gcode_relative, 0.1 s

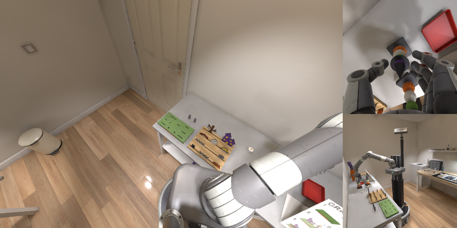R 397 -580 146, 0 -1 -100, -89 -45 0, 60, tips 0 -43 176, 30 40 178, 0 40 178, -30 40 178. Base. Camera 10 175 962, 56 14 -81, 25 -97 0

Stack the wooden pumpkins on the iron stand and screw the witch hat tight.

G91 G1 X0.3 Y-0.5 Z0.7 A-0.1 B0.0 C12.3 S60.1
